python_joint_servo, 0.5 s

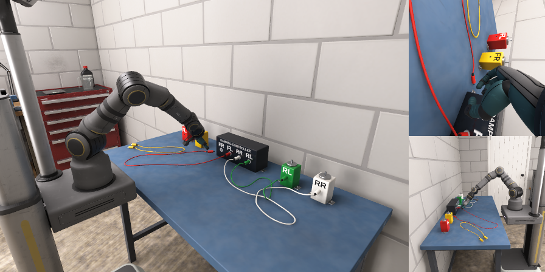R joints 53 41 50 106 2 11 -102, 574 -44 70, 48 -30 -83, 41 91 -9, 12, tips 14 22 91, 14 57 92, 5 36 62. Torso joints 511. Base. Camera -122 -856 526, 60 72 -34, 76 -65 -2
arm.servo_j([0.927, 0.723, 0.865, 1.847, 0.040, 0.188, -1.778])
arm.gripper.move(0.012)
arm.move_thumb(0.014, 0.022, 0.091)
arm.move_index(0.014, 0.057, 0.092)
arm.move_middle(0.005, 0.036, 0.062)
torso.move(0.511)
base.move(0.000, 0.000, 0.000)

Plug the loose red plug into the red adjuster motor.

arm.servo_j([0.453, 0.793, 0.525, 1.598, 0.187, 0.060, -1.531])
arm.move_thumb(0.015, 0.022, 0.091)
arm.move_middle(0.005, 0.037, 0.062)
